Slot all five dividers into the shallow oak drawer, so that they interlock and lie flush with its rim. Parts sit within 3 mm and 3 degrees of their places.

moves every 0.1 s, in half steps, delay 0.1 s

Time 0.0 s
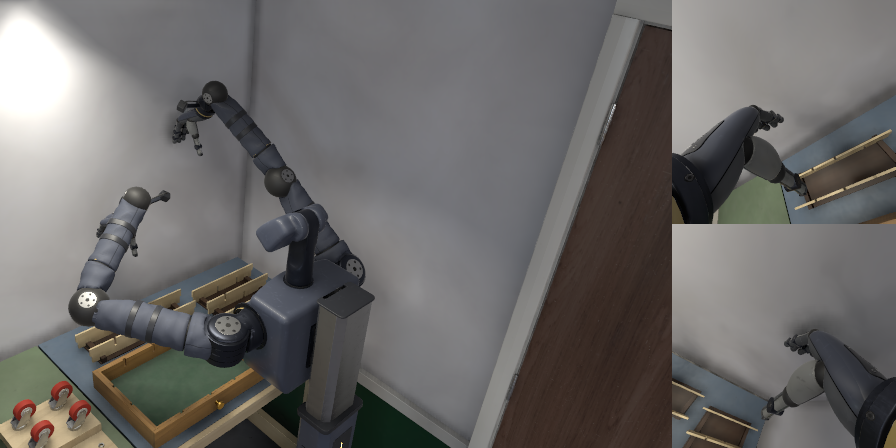C528 R409682689500600500423500564096t515488623i521606624m504606625r487607622l472604602e485685653 L376739629500600500577500436096t515512623i521394624m504394625r487393622l472396602e385729543

hold
R500498500e500498500 L500498500
R500490500e500490500 L500492500e500492500
R500480500e500482500 L500482500e500482500
R503472500e500472500 L502472499e500472500
R502466499e499466498 L502464499e500464500
R500456500e494462490 L502458499e500460500
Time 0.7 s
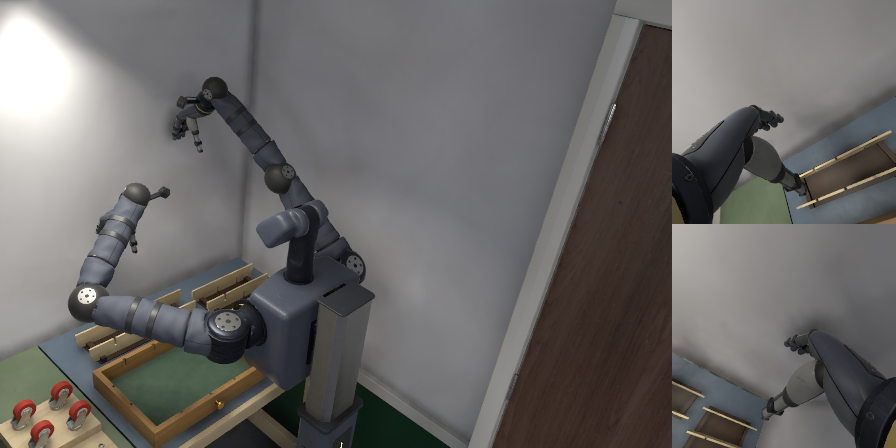C528 R409678689500600500423500564096t515488623i521606624m504606625r487607622l472604602e485682653 L376735629500600500577500436096t515512623i521394624m504394625r487393622l472396602e385726543

R500448500e492458488 L500450500e500454503
R500446500e496454493 L500448500e500450503
R498448501e500454497 L501450502e501452502
R498452501e500456500 L501452502e500454500
R498450501e500456500 L500452500e500454500
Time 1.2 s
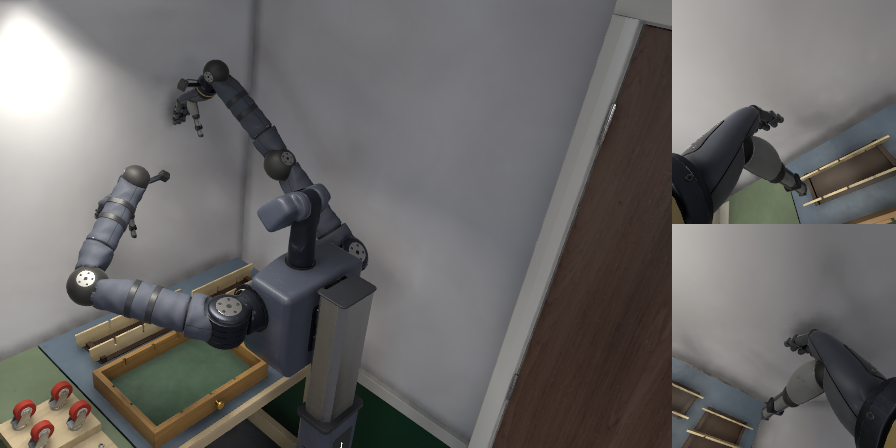C528 R409665689499600500423499564096t515488623i521606624m504606625r487607622l472604602e484670651 L376722629500600500577500436096t515512623i521394624m504394625r487393622l472396602e385713543

R498452501e500456500 L500454500e500454500
R497454500e500456500 L500456500e500456500
R497454500e500456500 L502456499e500456500
R498454501e500456500 L502456499e500456500
R498452501e501456502 L500456500e500454500
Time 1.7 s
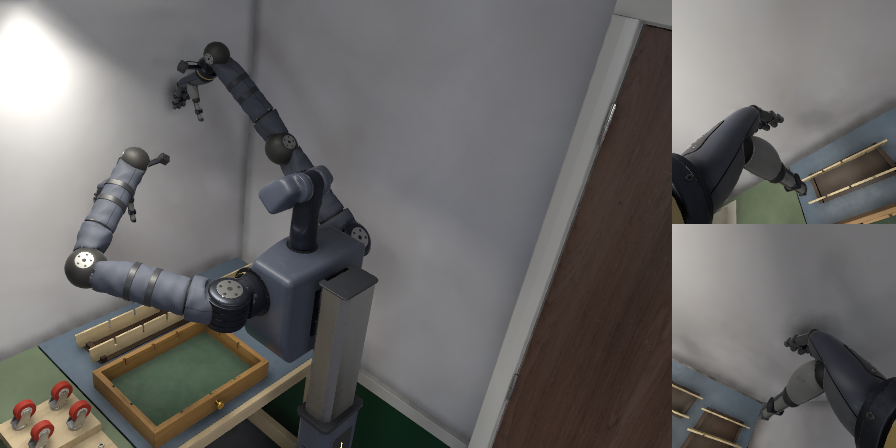C528 R409652689499600500423499564096t515488623i521606624m504606625r487607622l472604602e484657651 L376709629500600500577500436096t515512623i521394624m504394625r487393622l472396602e385701543

R498452501e501456502 L500454500e500454500
R498452501e500456500 L500454500e500454500
R498454501e500456500 L500456500e500454500
R498452501e500456500 L500454500e500454500
R498452501e500456500 L500454500e500454500
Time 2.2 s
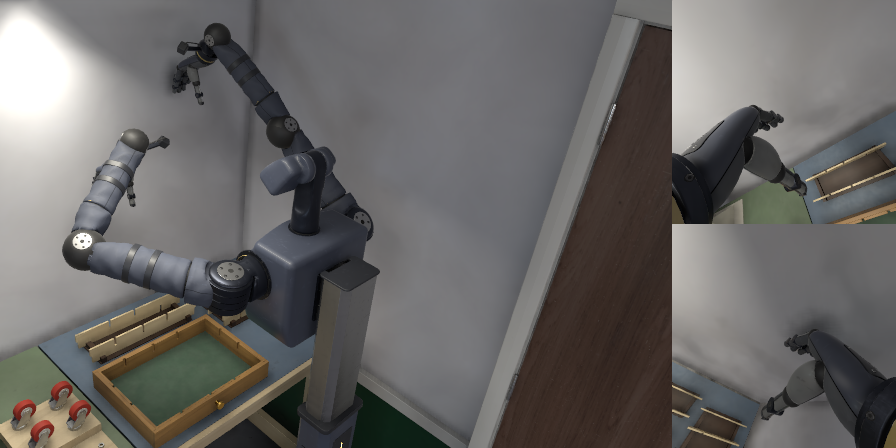C528 R409640689499600500423499564096t515488623i521606624m504606625r487607622l472604602e484645651 L376697629500600500577500436096t515512623i521394624m504394625r487393622l472396602e385688543

R500452500e500456500 L503454500e500454500
R500452500e500456500 L503454500e500454500
R498454501e500456500 L500456500e500456500
R498452501e500456500 L500454500e500456500
R497452500e500456500 L500454500e500454500
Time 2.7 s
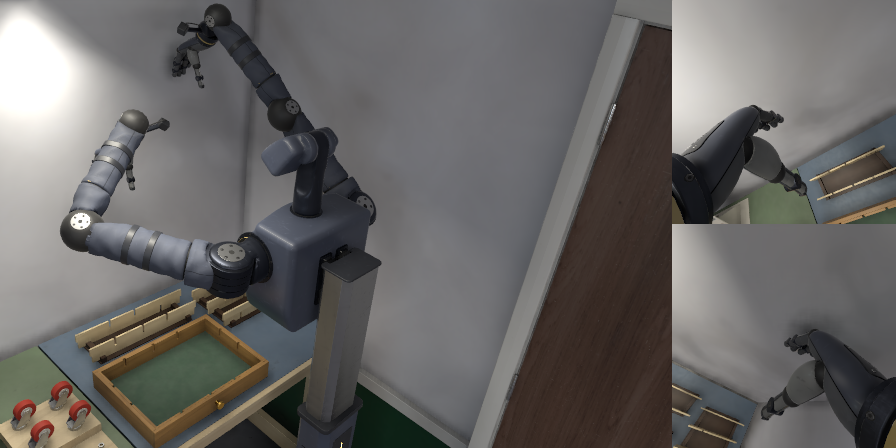C528 R409628689499600500423499564096t515488623i521606624m504606625r487607622l472604602e484632651 L376685629500600500577500436096t515512623i521394624m504394625r487393622l472396602e385676543

R497452500e500456500 L500454500e500454500
R500458500e501456502 L500460500e500458497
R500466500e509456516 L500468500e499462496
R498476501e509468516 L500478500e500472497
R500486503e502484506 L500486500e499484498
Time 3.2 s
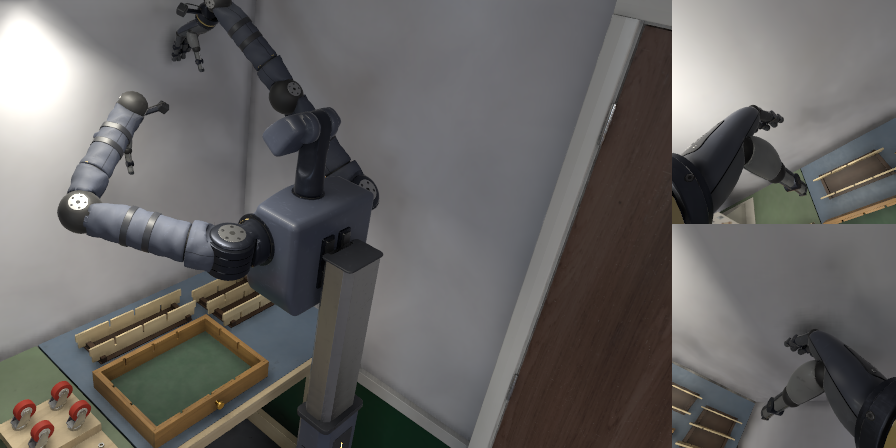C528 R409616689500600500423500564096t515488623i521606624m504606625r487607622l472604602e484620653 L376673629500600500577500436096t515512623i521394624m504394625r487393622l472396602e385664543

R501494502
hold
hold
hold
hold
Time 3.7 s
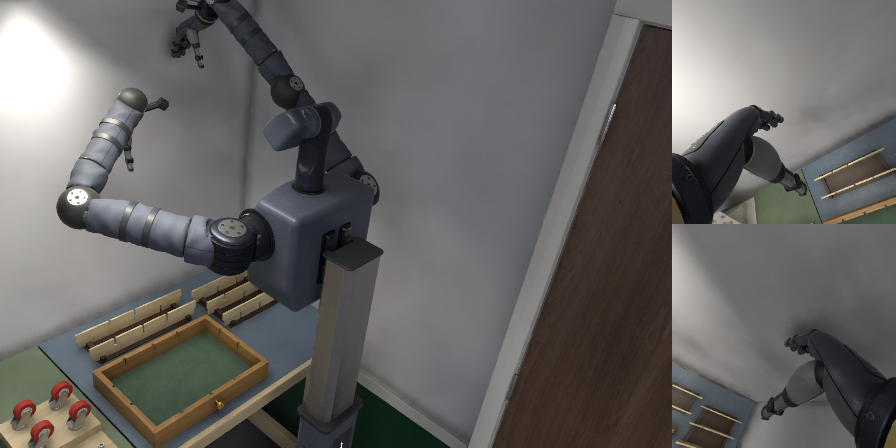C528 R409614689500600500423500564096t515488623i521606624m504606625r487607622l472604602e485618653 L376672629500600500577500436096t515512623i521394624m504394625r487393622l472396602e385662543

L503498500 B498500500
B489500500
B474500500
B460500500
B454500500
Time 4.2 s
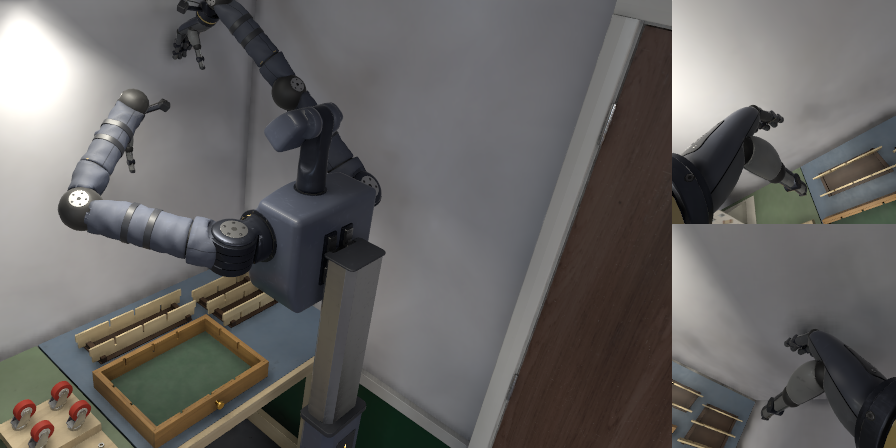C528 R411616688501600499423501564096t515488623i521606624m504606625r487607622l472604602e489618650 L378673627501600500577499436096t515512623i521394624m504394625r487393622l472396602e389662539

B458500500
B470500500
B486500498
B498500489
B502500473
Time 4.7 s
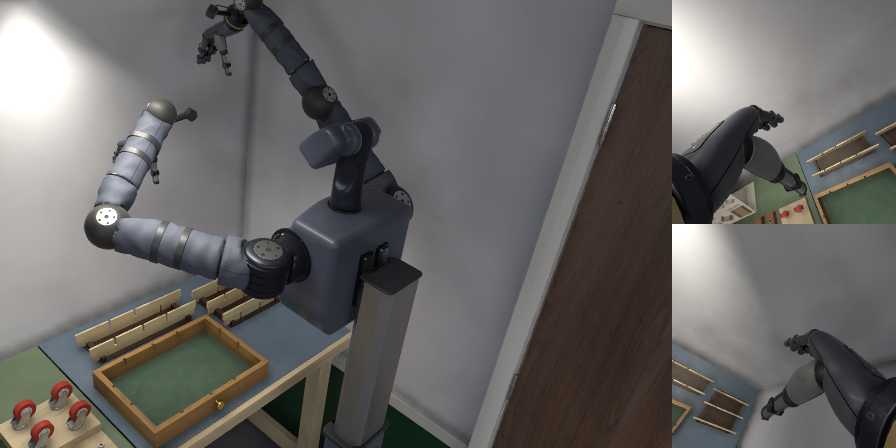C528 R432611670498600501423498564096t515488623i521606624m504606625r487607622l472604602e503618638 L398669610499600501577502436096t515512623i521394624m504394625r487393622l472396602e403662527

R475516526 L478514524 B502500455
R511498507 B501500443
L529484491 B500500440
L532484486 B499500446
B499500458
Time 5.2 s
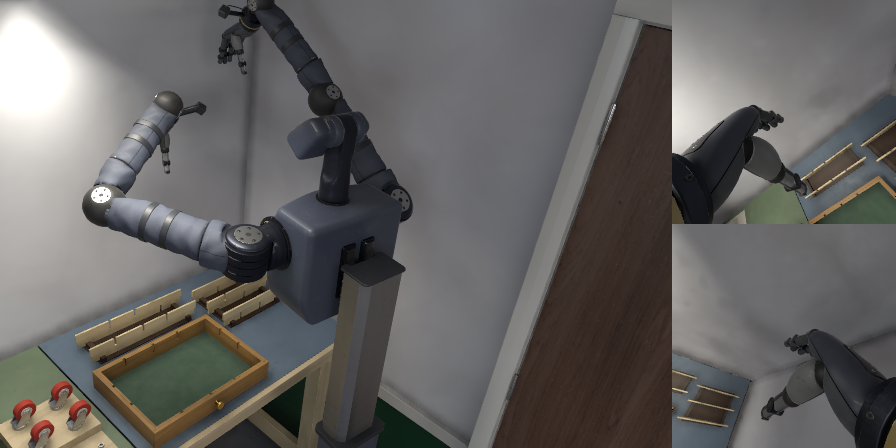C528 R445615693501600499435501576096t515488623i521606624m504606625r487607622l472604602e517617643 L403673639501600499565499424096t515512623i521394624m504394625r487393622l472396602e399662550

L498498488 B499500475
R476510497
R467512507 L473512505
hold
hold
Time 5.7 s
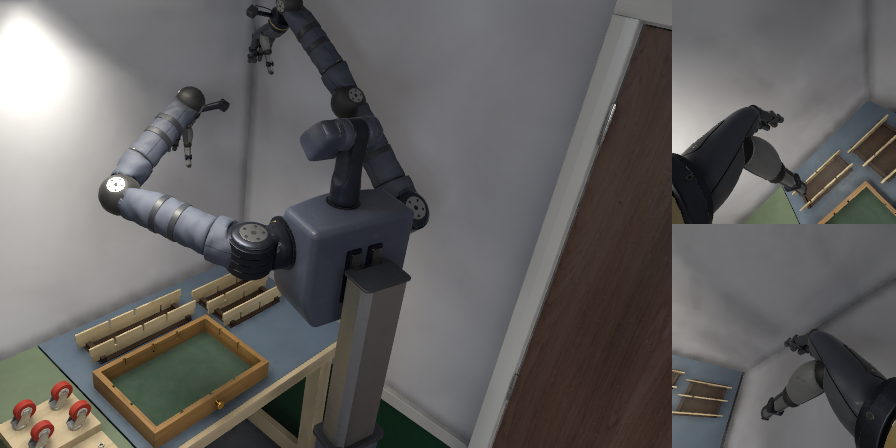C528 R459614697500600500442500581096t515488623i521606624m504606625r487607622l472604602e524618644 L412672647500600500558500419096t515512623i521394624m504394625r487393622l472396602e399662561

hold
hold
hold
hold
hold
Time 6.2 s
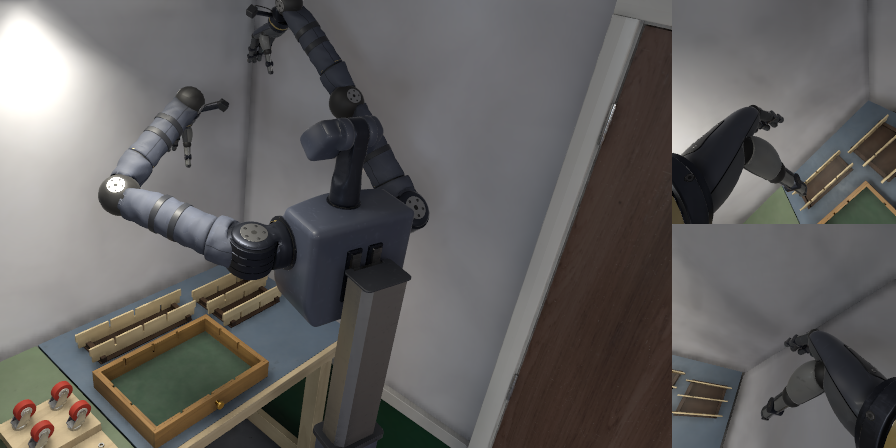C528 R460614697499600500442500581096t515488623i521606624m504606625r487607622l472604602e523618644 L413671646500600500558500419096t515512623i521394624m504394625r487393622l472396602e399662561

hold
Lt499492501i501498499m500511501r500507501l500507504
Lt498485502i501508502m500513501r499513503l497511506
Lt498473503i501513504m499513501r497514502l497512506
Lt500473501i500513503m499512500r496514502l497512505
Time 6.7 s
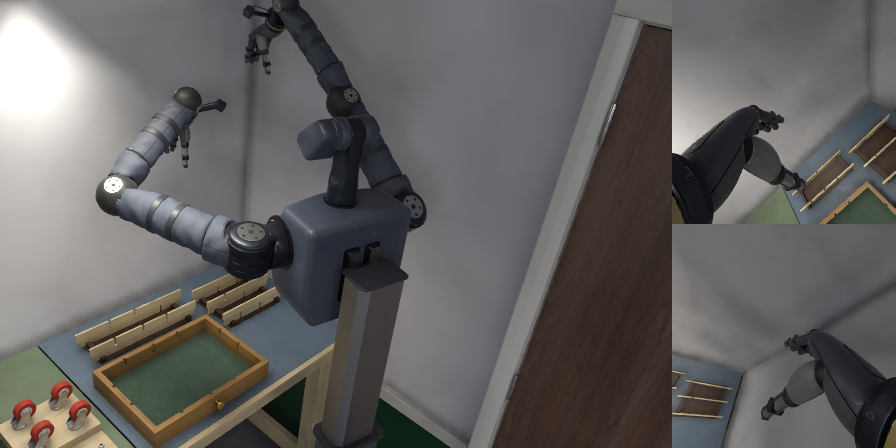C528 R459614697500600500442500581096t515488623i521606624m504606625r487607622l472604602e523618644 L412672647500600500558500419089t514504625i522398625m504403626r487400623l471402606e399662561

Lt502476499i500509502m500511500r498514501l498512504
Li500509501m500511500r500513500l498512503
Lm500509501r501513499l499512502
Li500499500m500509500r501513498l500512502
Lm500510500r501513498l502512501
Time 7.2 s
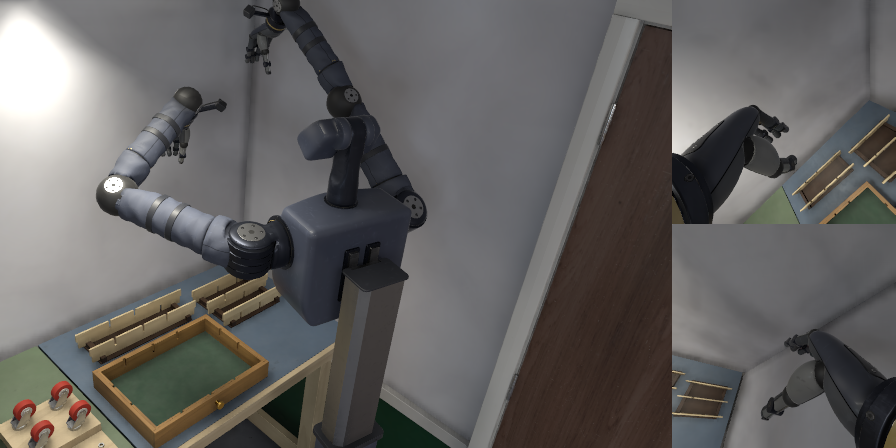C528 R458614697500600500442500581096t515488623i521606624m504606625r487607622l472604602e523618644 L412672647500600500558500419039t515473625i522419629m503420627r485422624l467421612e399662561

Lm501510499r502512497l504511500
Li500499500m501510499r502512496l505511499
Lr502512496l505511499
L500502500m500503499r502511495l504511498
L500512497r501511494l504510497
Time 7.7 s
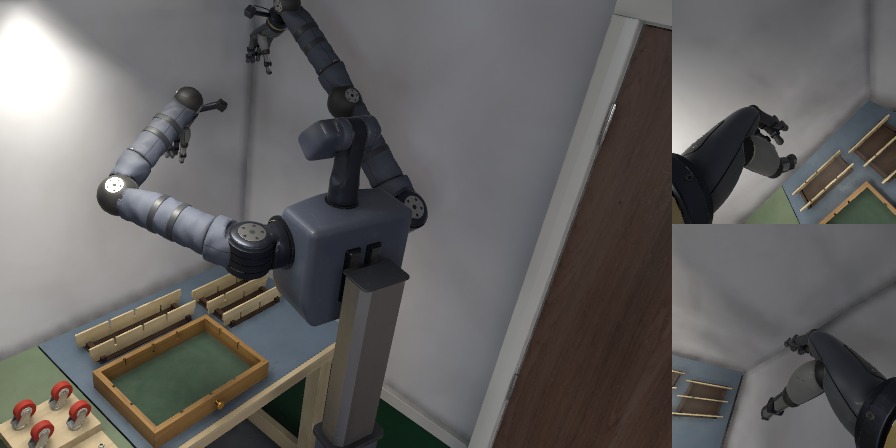C528 R459614697500600500442500581096t515488623i521606624m504606625r487607622l472604602e523618644 L412672647500600500558500419034t515473624i522414629m504435626r487442619l472439612e399662561

L498524494r501511494l504510497
L494542490501500502500r501510493l504510496
L492560488504502502500r502510493l504509496
L490582482504502502500r502509492
L487596479503502503500r502509492l502503498
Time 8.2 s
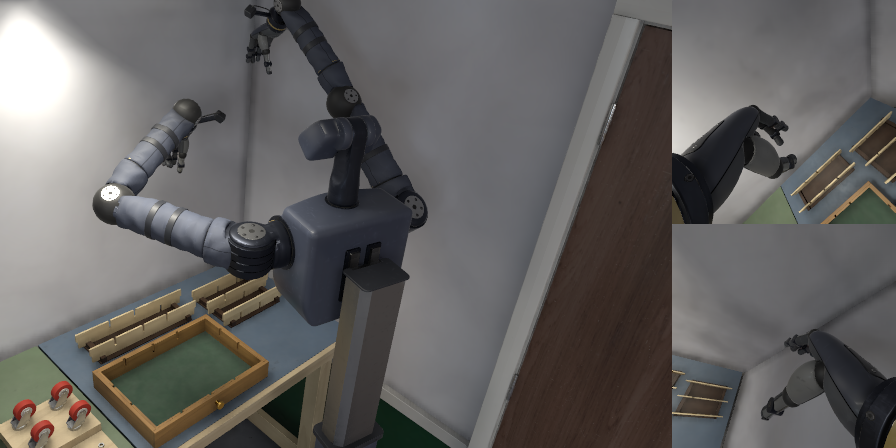C528 R459614697500600500442500581096t515488623i521606624m504606625r487607622l472604602e523618643 L411681645499600501558502418033t515473624i522414629m504435625r489459609l478456607e397667557

L486608478503502503500r501508492l502502498
L486614475504502502500r501508491e493546440
L486616475504502502500r501507491l502501498
L486614475504502502500r501505492l502501498
L488614476504502502500r500503494l502502498
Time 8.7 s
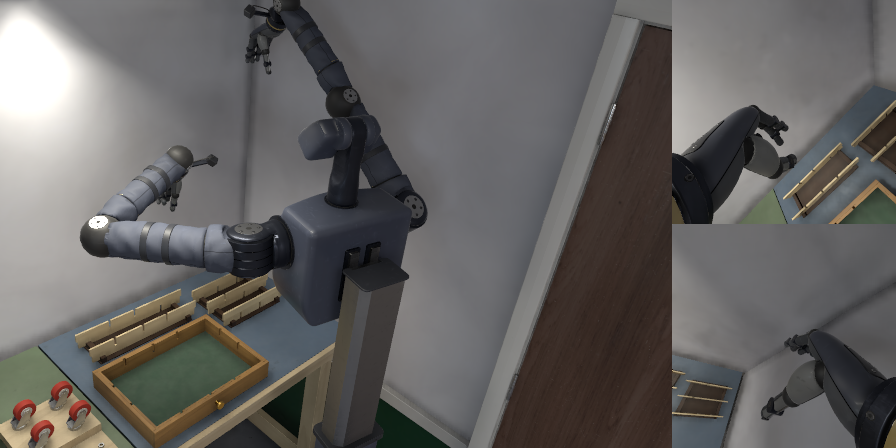C528 R459614697500600500442500581096t515488623i521606624m504606625r487607622l472604602e522618643 L407710639497600505556506418033t515473624i522414629m504435625r491472596l479461603e395681542

L488614476504502502500r500501495l502502497
L486616475505502503500r500501495
L486616475504502505500r500500496l502501498e510530463
Re507498505 L486614475503502503500r500500496l503501497e509528471
L486614478504502502500r500500496l503501497e510532475
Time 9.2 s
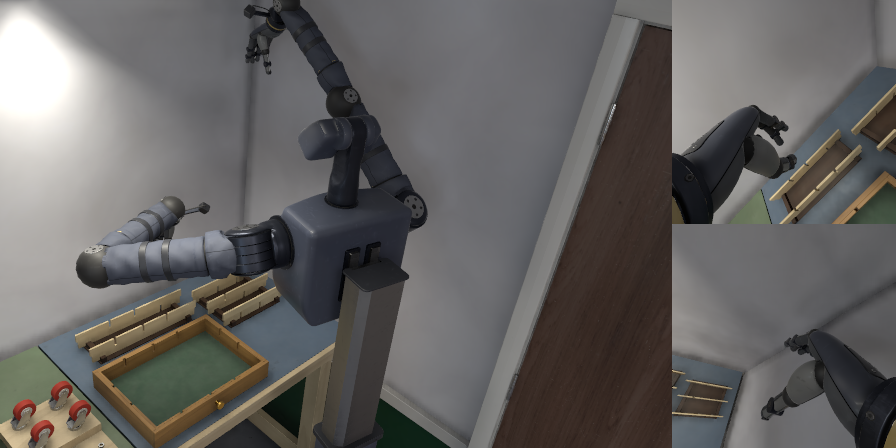C528 R459614697500600500442500581096t515488623i521606624m504606625r487607622l472604602e523618644 L403742633494600508554510417033t515473624i522414629m504435625r492474588l480465599e397692530

L486616475504502502500r500500496l503501497e512536480
Re503500503 L486614475505502503500r500499496l503501497e513538484
L485610476r500499496l502502497e515540490
L487602479504502502500r500499496l502501497e515540495
Re500500500 L491586484r500499496l502501497e513536497
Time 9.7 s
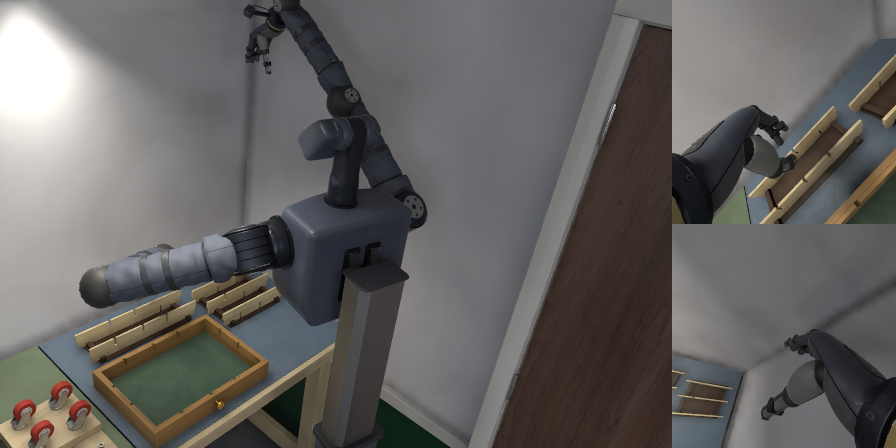C528 R459614697500600500442500581096t515488623i521606624m504606625r487607622l472604602e523618644 L399773626493599512552514416033t515473624i522414629m504435625r492473581l481467595e401701525

L493570485503500503500r500499496l502501497e513532500
L494548490503500503500r500499496l502501496
L496532493r499499497
L499516496r499498497l503501496
Lr499498497l503501496
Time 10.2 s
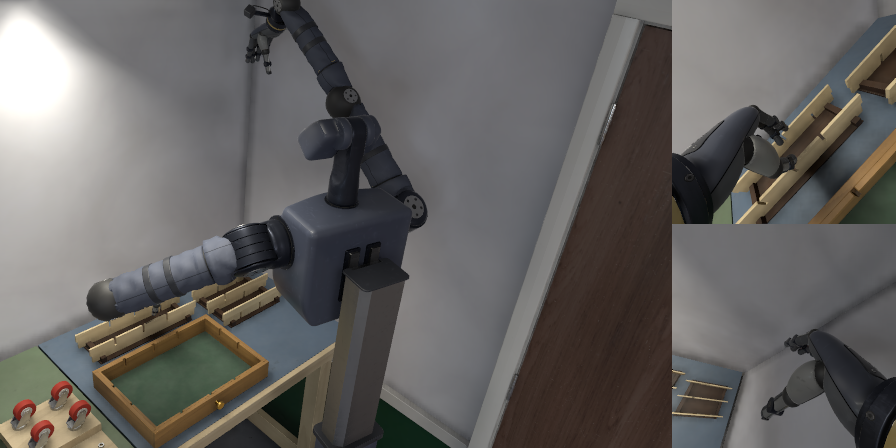C528 R459614697500600500442500581096t515488623i521606624m504606625r487607622l472604602e522618643 L397790623491599514551517416033t515473624i522414629m504435625r492472574l481469590e404709524

Lr500498497
Lr500498497l502501496
Lr500498497
Lr500498497l502500496
hold
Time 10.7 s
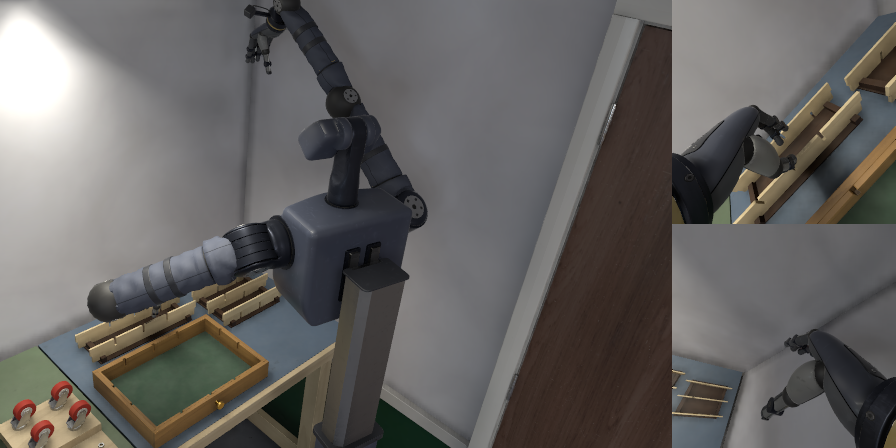C528 R459614697500600500442500581096t515488623i521606624m504606625r487607622l472604602e522618643 L397791623491599514551517416033t515473624i522414629m504435625r491469569l482470585e404709524

Ll502500497
L500500500l501500497
L500512500l501500497
L500526500l501500497
L500538500l502500496
L503544500
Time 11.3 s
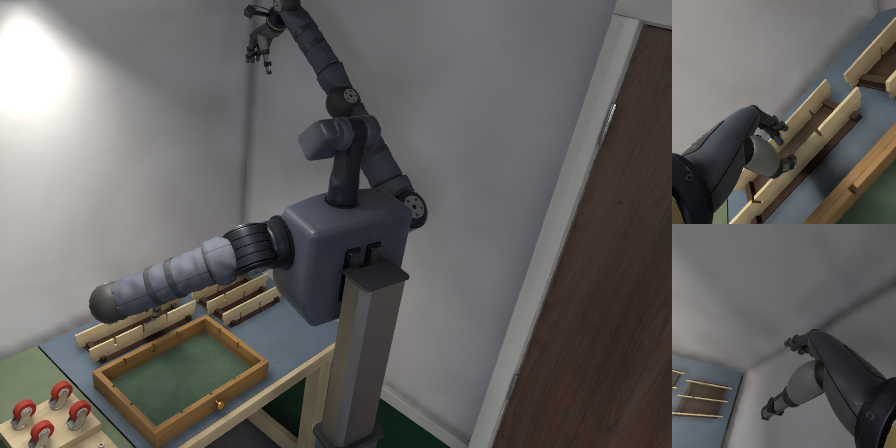C528 R459614697500600500442500581096t515488623i521606624m504606625r487607622l472604602e522618643 L397794623491599514551517416033t515473624i522414629m504435625r491467567l482471579e404711525

L502542499l502500497
L500534500l501500497
L500528500
L502526499l501499497
Ll501499497
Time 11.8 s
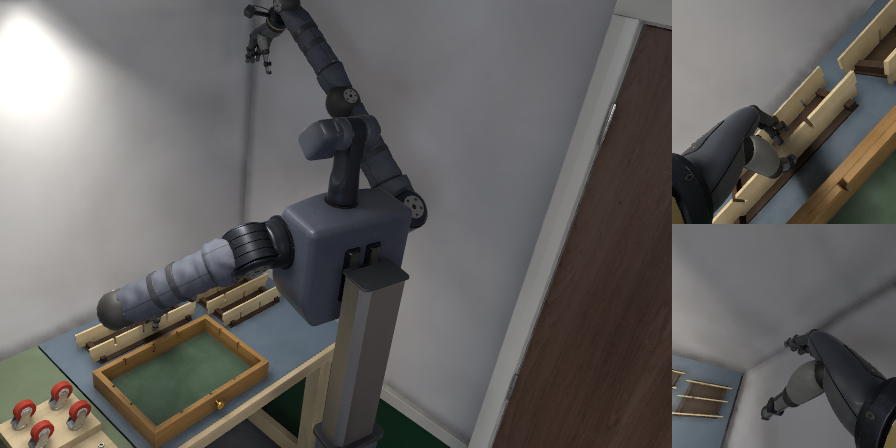C528 R459614697500600500442500581096t515488623i521606624m504606625r487607622l472604602e522618643 L397804622491599514551516416033t515473624i522414629m504435625r491467567l482471575e408717527

L500504500l501499497
Ll501499497
Ll501499497
Ll501499497
Ll501499497
Ll501499497
Ll501499497
Lt500492500i499495499m500506501l501499497
Lt500485499i500498500m500508499l501499497
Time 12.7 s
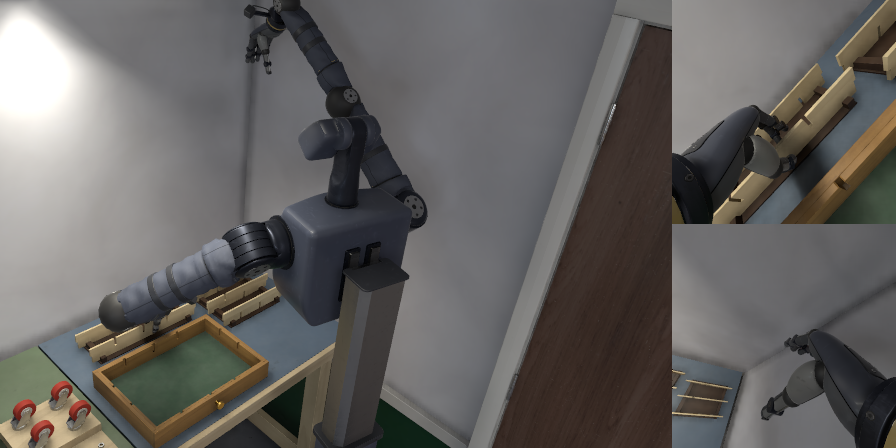C528 R459614697500600500442500581096t515488623i521606624m504606625r487607622l472604602e522618643 L397806622491599514551517416033t515473624i522414629m504435625r491467567l481469567e408718528

Lt501485498i501513501m500508498l501499497
Lt501489498i502513501m500510496l501499497
Li501513500l500498498
Lt501492497i499512499m500509496l500499498
Lt501487495i499512499m501509496
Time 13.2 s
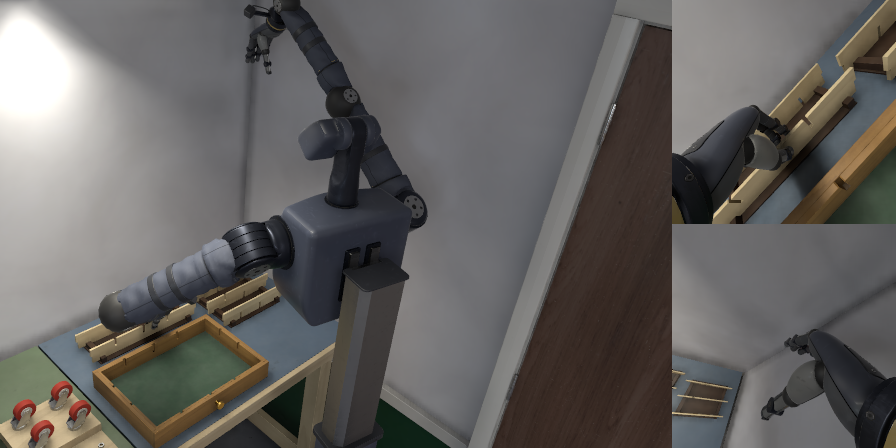C528 R459614697500600500442500581096t515488623i521606624m504606625r487607622l472604602e522618643 L397806622491599514551517416008t516459624i523428629m504445624r491467567l481467563e408718528

Lt501484494i499512498m501510495
Lt501482493
Lt501480492i500502499m501511494
Lt501480491i499505498
hold
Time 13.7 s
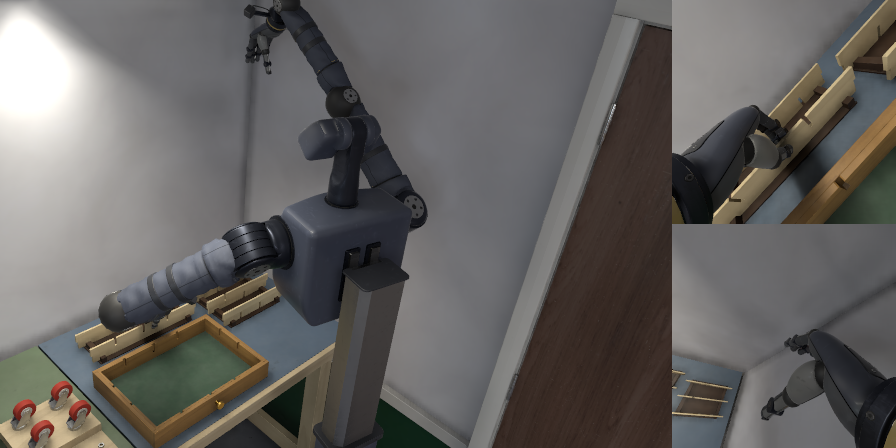C528 R459614697500600500442500581096t515488623i521606624m504606625r487607622l472604602e522618643 L397806622491599514551517416000t517456623i522437628m505444624r491467567l480467562e408718528

hold
L500490500
L500478500e490484498
Re508498506 L500468500e486478496
L500462500e488476492
L501452502e487472490
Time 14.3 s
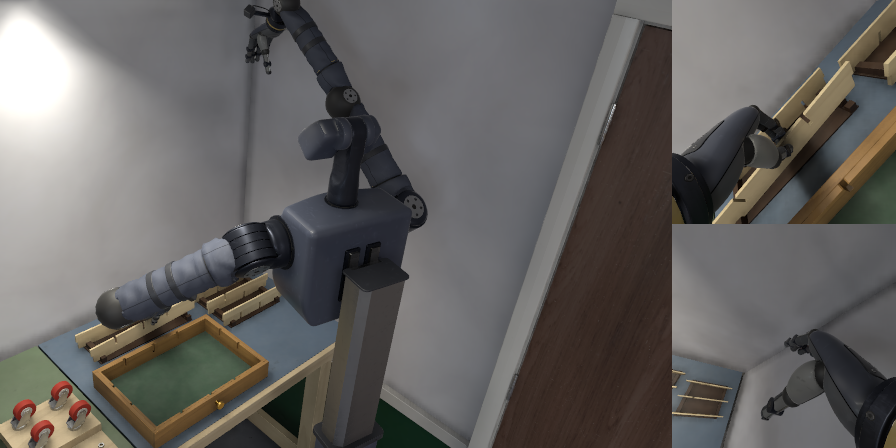C528 R459614697500600500442500581096t515488623i521606624m504606625r487607622l472604602e523618643 L397802622491599514551517416000t517455623i521438627m505443625r491467567l480467562e407715527

L500440500e484466487
Re500500500 L502434499t498500499m500511494e484464485
L505434493t496499499m500510495e486464480
Re504500502 L523444475t495498498m500508496e493466470
L545460454t494492497
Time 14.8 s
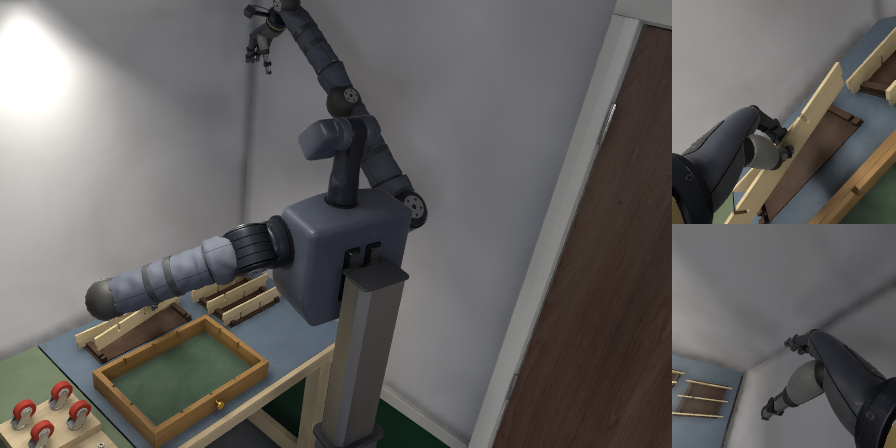C528 R459614697500600500442500581096t515488623i521606624m504606625r487607622l472604602e522618643 L398786622491599514551517416001t517459624i521439627m505447623r491467567l480467562e403706523

L563480436t494486495
L573492425i500504499
L576500420500502497500
L576502420
L574504421
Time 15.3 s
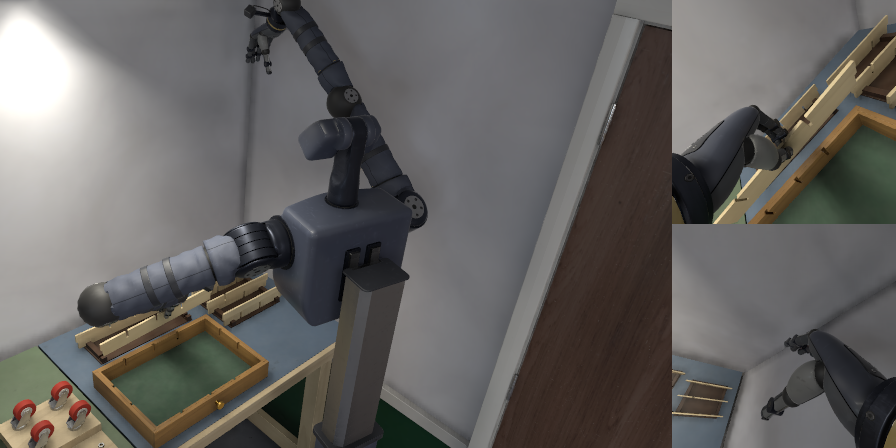C528 R459614697500600500442500581096t515488623i521606624m504606625r487607622l472604602e523618643 L414780605492599514551517416001t515459624i521440627m505445624r491467567l480467562e405701509

L574506424
L571508426499502498500e509488474
Re505500503 L568512432e507492481
L554518443
L542524457499502498500
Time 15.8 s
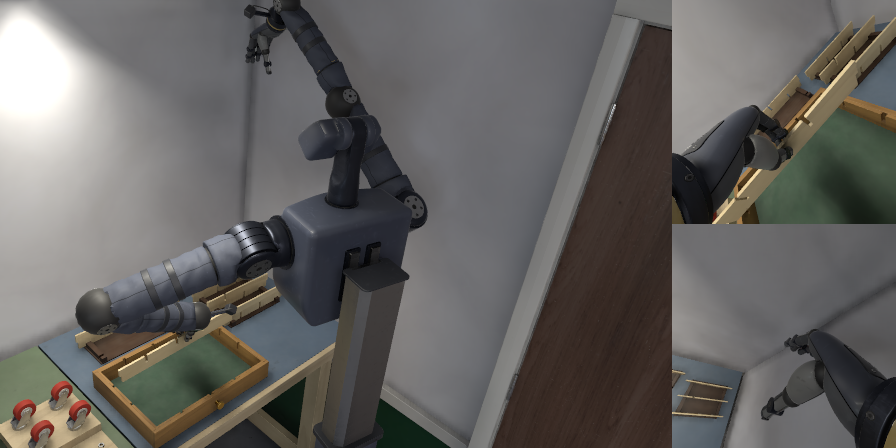C528 R459614697500600500442500581096t515488623i521606624m504606625r487607622l472604602e523618643 L434782584493599515550516415001t515459624i521440627m505445624r491467567l480467562e408697500

L528522471
L518516482
L511508491
hold
hold
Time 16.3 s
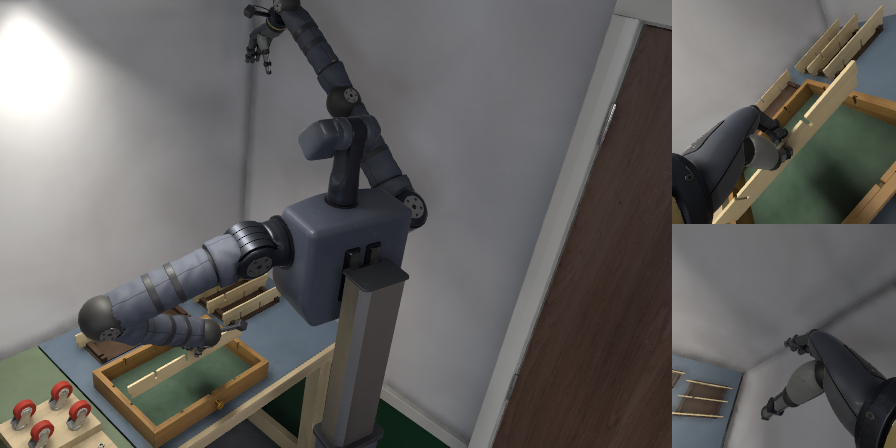C528 R459614697500600500442500581096t515488623i521606624m504606625r487607622l472604602e523618643 L441787577494599514550516415001t515459624i521440627m505445624r491467567l480467562e410700499

hold
hold
L498496501498500501500
L498494501496498501500
L497500503490494501500
L500510506484494500500
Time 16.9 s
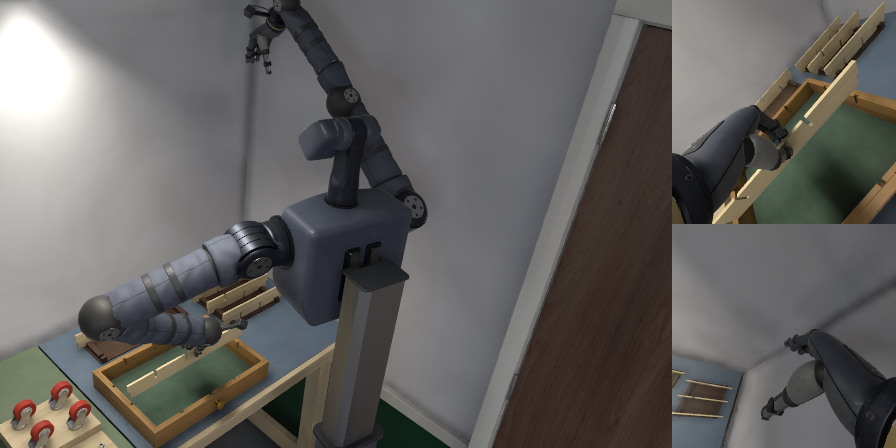C528 R459614697500600500442500581096t515488623i521606624m504606625r487607622l472604602e523618643 L441786577493599512551513415001t515459624i521440627m505445624r491467567l480467562e410700499

L500516506484494500500
L500516506484492500500
L500516503489494499500
L500516503492498499500
L500510500
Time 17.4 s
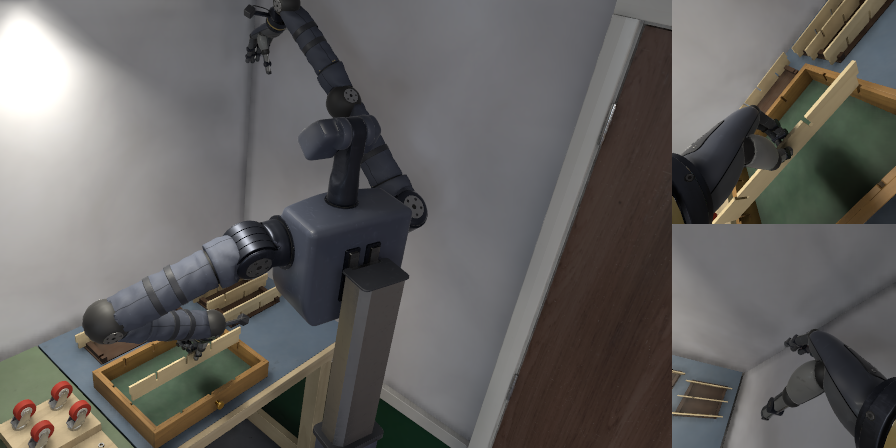C528 R459614697500600500442500581096t515488623i521606624m504606625r487607622l472604602e523618643 L440791577493600499555502417001t515459624i521440627m505445624r491467567l480467562e410705503

hold
hold
hold
hold
L501502502501498502500
L501502502501496502500
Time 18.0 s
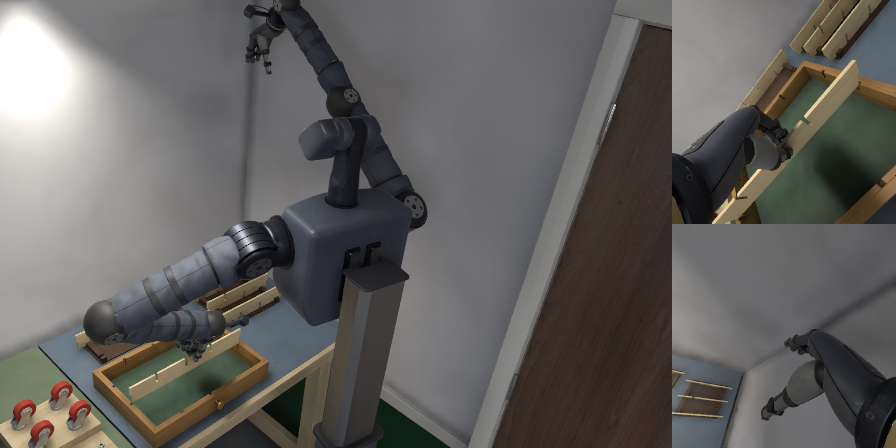C528 R459614697500600500442500581096t515488623i521606624m504606625r487607622l472604602e523618643 L440792577493600497556502417001t515459624i521440627m505445624r491467567l480467562e410706504

L501502502
L501504502
L500506500
L500508500
L502508499
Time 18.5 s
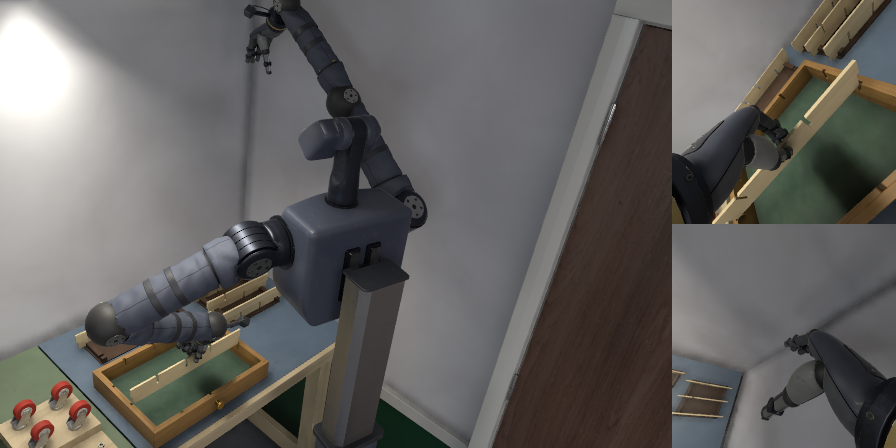C528 R459614697500600500442500581096t515488623i521606624m504606625r487607622l472604602e523618643 L440793578493600498557502418001t515459624i521440627m505445624r491467567l480467562e410708504

L502508499
hold
hold
hold
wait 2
L500508500
